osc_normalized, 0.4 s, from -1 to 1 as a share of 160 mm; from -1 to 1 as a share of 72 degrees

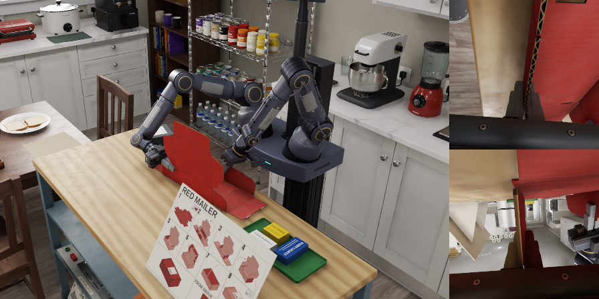R 555 -107 64, -8 98 -18, -100 -9 -1, 3. L 384 9 37, 23 -43 -87, 97 8 22, 3. Base. Camera 1497 1282 1075, -58 -66 -48, -76 65 2

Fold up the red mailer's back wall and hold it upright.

[0.004, -0.005, -0.003, 0.000, 0.000, 0.000, 1.00, -0.037, 0.107, 0.209, 0.009, -0.013, -0.017, 0.68, 0.000, 0.000, 0.000]
